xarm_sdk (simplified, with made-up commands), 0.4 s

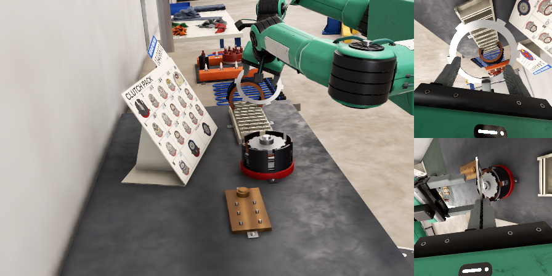R 487 -111 1124, 26 68 -68, -1 -70 -71, 2. L 503 -37 1107, -1 -71 -71, 87 -36 35, 77. Camera 699 1196 1450, -2 -92 -39, -100 5 -7
right.set_servo_cartesian([487.2, -111.1, 1124.1, -133.7, -10.4, -11.3])
right.set_gripper_position(19)
left.set_servo_cartesian([502.5, -36.8, 1107.1, 153.7, 38.0, 50.6])
left.set_gripper_position(598)

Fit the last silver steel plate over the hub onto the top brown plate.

right.set_servo_cartesian([486.9, -111.0, 1124.4, -133.7, -10.5, -11.3])
right.set_gripper_position(0)
left.set_servo_cartesian([501.7, -37.9, 1106.1, 153.7, 38.0, 50.7])
